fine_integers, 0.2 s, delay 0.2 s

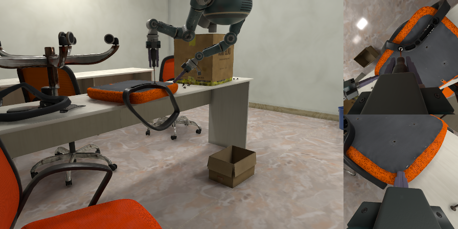R 305 131 832, 46 54 -71, 76 -65 0, 0. L 244 351 955, 0 -2 -100, 49 87 -1, 30. Camera -1031 1351 1075, 72 -64 -25, -67 -74 -1
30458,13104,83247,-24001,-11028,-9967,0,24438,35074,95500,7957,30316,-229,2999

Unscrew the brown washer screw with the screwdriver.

30432,13101,82160,-24161,-11096,-9768,0,24404,35660,95756,-4470,31066,46,28
